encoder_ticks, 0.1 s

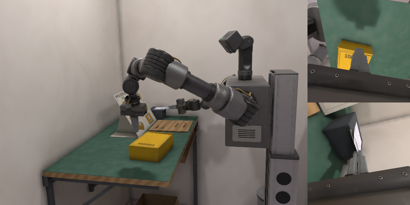R joints 89 88 -127 94 30 -20 -1, 569 -691 85, 96 -25 -15, 15 -2 99, 0. L joints 126 29 -115 100 -72 32 65, 527 209 181, -2 -10 -99, 100 -10 -1, 0. Torso joints 657. Base. Camera 98 1395 553, 27 -94 -20, -96 -27 -4
3055,3050,609,3119,2386,1821,2042,0,3477,2373,742,3187,1228,2414,2792,0,657,0,0,2048

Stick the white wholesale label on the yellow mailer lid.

3106,3121,671,3182,2230,1824,2023,0,3476,2371,741,3184,1228,2415,2790,0,657,0,0,2048
